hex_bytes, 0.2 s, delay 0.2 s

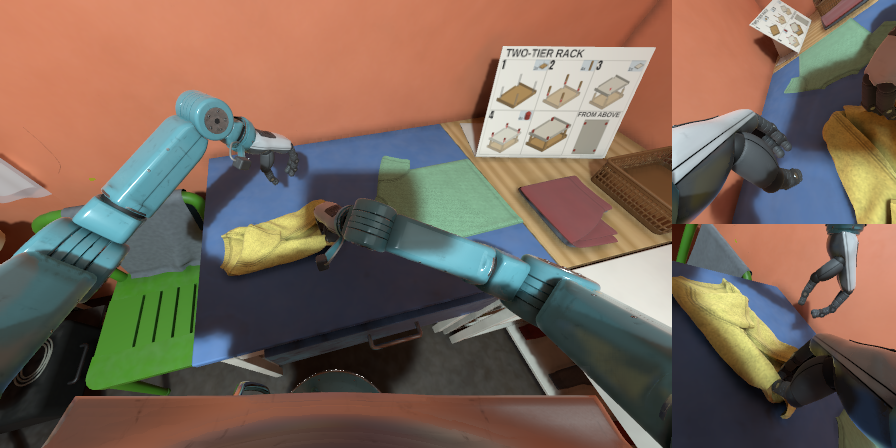R -20 491 310, -4 100 8, -49 -9 87, 0, tips 16 43 122, 18 58 125, 4 55 125. L -132 422 443, 0 100 0, -71 0 -70, 30, tips 15 -24 124, 21 -69 125, 4 -69 125. Base. Head 0 55. Camera 1315, 0 82 57, 100 0 0

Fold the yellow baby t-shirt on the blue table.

800800800800800800D507D166687680A92884E7FF8D0828800800800800800800B02800800800800800800800800800800800800800800
